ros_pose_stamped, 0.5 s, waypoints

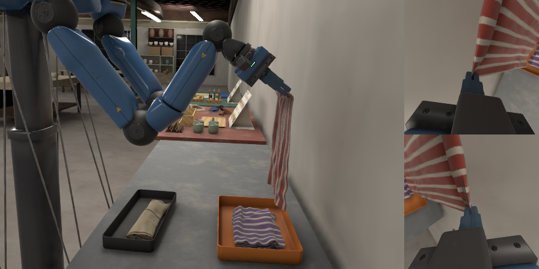R 681 -213 1263, 81 0 -59, 59 0 81, 3. L 682 1 1262, 81 0 -58, -58 0 -81, 3. Base. Camera 517 -1135 1342, -5 97 -22, 100 6 4
right_pose: {position: {x: 0.6812, y: -0.2128, z: 1.2626}, orientation: {x: 0.629, y: 0.631, z: 0.321, w: 0.322}}
right_gripper: {position: 0.0029}
left_pose: {position: {x: 0.6818, y: 0.0011, z: 1.2623}, orientation: {x: -0.628, y: 0.631, z: -0.322, w: 0.322}}
left_gripper: {position: 0.0029}
base: {forward: 0.0000, left: 0.0000, turn_left: 0.000}

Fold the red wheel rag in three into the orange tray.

right_pose: {position: {x: 0.6813, y: -0.2138, z: 1.2623}, orientation: {x: 0.629, y: 0.631, z: 0.322, w: 0.321}}
right_gripper: {position: 0.0057}
left_pose: {position: {x: 0.6819, y: 0.0000, z: 1.2622}, orientation: {x: -0.628, y: 0.631, z: -0.322, w: 0.323}}
left_gripper: {position: 0.0053}
base: {forward: 0.0002, left: -0.0005, turn_left: 0.000}
